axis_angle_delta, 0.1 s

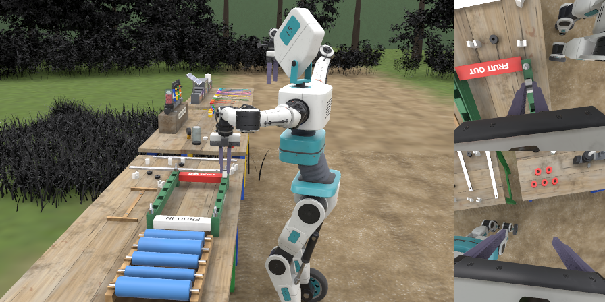R 310 -403 427, 0 0 -100, 0 -100 0, 128. L 324 294 109, 0 0 -100, -96 -27 0, 17. Base. Camera -284 1879 721, 34 -89 -29, -93 -36 1

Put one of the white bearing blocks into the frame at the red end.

right position: 0.0 0.0 0.0
left position: 0.0 -0.1 -0.6; rotation: -0.44 -0.68 0.58 0.1; gripper: 0.0
base: 0.0 0.0 0.0
